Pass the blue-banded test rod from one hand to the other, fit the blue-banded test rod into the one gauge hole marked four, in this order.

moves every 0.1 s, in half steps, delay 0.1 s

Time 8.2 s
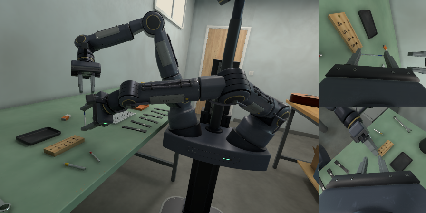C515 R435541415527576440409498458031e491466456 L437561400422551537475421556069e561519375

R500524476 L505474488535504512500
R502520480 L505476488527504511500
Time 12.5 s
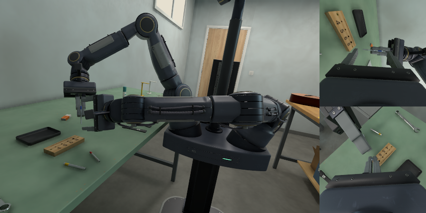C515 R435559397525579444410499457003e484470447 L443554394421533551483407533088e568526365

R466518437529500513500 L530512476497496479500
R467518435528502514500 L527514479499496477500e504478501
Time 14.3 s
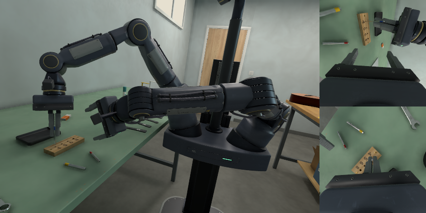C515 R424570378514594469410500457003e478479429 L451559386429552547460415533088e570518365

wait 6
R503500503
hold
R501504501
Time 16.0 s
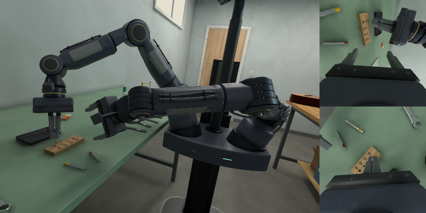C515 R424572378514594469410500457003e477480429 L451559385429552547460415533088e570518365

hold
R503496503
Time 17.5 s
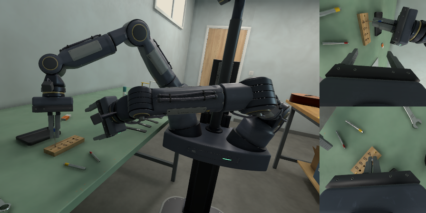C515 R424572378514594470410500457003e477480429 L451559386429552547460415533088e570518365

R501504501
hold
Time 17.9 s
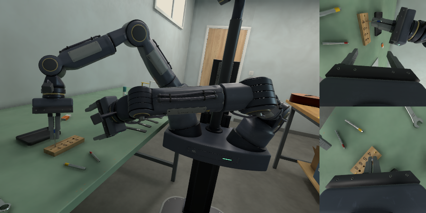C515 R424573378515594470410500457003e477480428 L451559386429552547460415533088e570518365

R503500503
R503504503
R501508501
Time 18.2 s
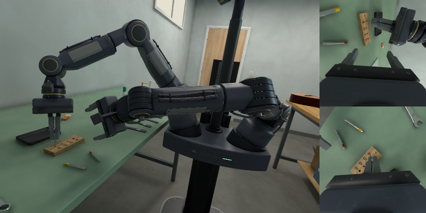C515 R424573378514594470410500457003e477480428 L451559385429552547460415533088e570518365

R501510501
R501508501
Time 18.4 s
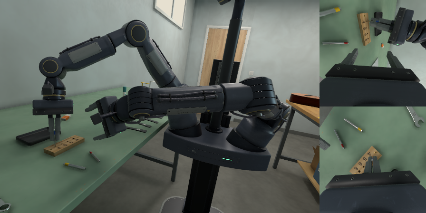C515 R424574378514594470410500457003e477480428 L451559386429552547460415533088e570518365

R501504501
hold
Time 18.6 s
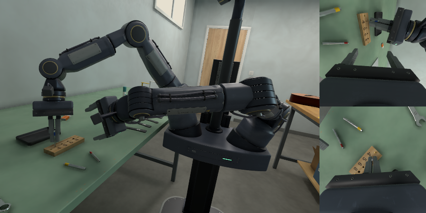C515 R424575378514594470410500457003e476481428 L451559386429552547460415533088e570518365

hold
R501502501500500500515
hold
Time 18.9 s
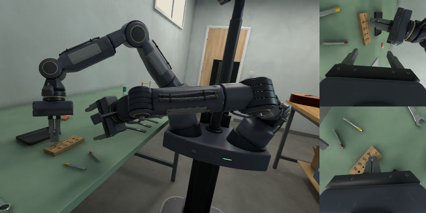C515 R424575378515594470410500457003e476481428 L451559386429552547460415533088e570518365

hold
hold
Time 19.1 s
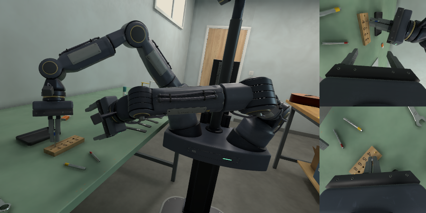C515 R424575378515594470410501457003e476481428 L451559386429552547460415533088e570518365

hold
hold
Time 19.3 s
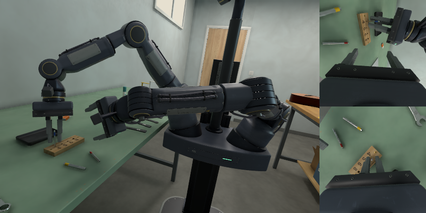C515 R424576378515594470410501457018e476481428 L451560385429552547460415533088e570518365

R504492501499500501503
R503486503
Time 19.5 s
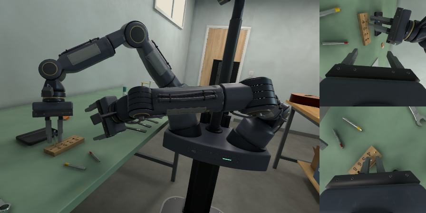C515 R424575378514594470410500457021e476481428 L451559386429552547460415533088e570518365

R502474504500500500507
R502458504
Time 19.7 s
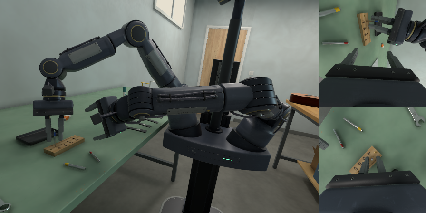C515 R424573378514594470410500457028e477480429 L451559386429552547460415533088e570518365

R500436506
R500416508
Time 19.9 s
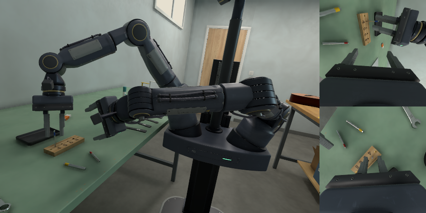C515 R423567379515594470410500457028e478478430 L451559385429552547460415533088e570518365

R499406510
R498402511
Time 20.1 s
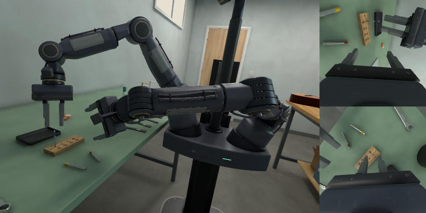C515 R423557380514594470410500457028e481475433 L451559386429552547460415533088e570518365

R498414509500500500503
R499440507
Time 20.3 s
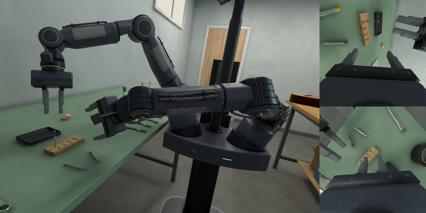C515 R423549381514594470410500457028e481474434 L451559386429552547460415533088e570518365

R502466504
hold
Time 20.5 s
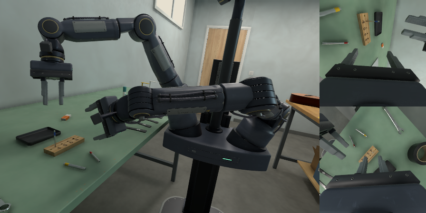C515 R422543381514594470410500457031e483473435 L451559385429552547460415533088e570518365

hold
hold
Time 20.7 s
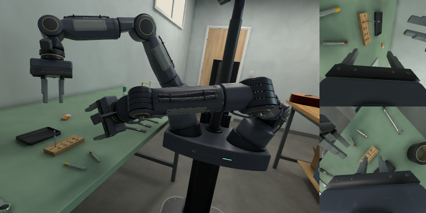C515 R422543381514594470410500457031e483473435 L451559386429552547460415533088e570518365

hold
hold
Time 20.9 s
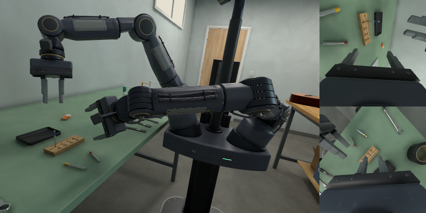C515 R422543381514594470410500457031e483473435 L451559386429552547460415533088e570518365

hold
hold
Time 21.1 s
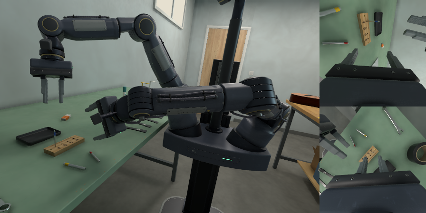C515 R422543381514594470410500457031e483473435 L451559386429552547460415533088e570518365

hold
hold
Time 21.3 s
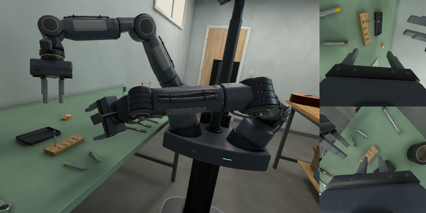C515 R422543381514594470410500457031e483473435 L451559386429552547460415533088e570518365

done
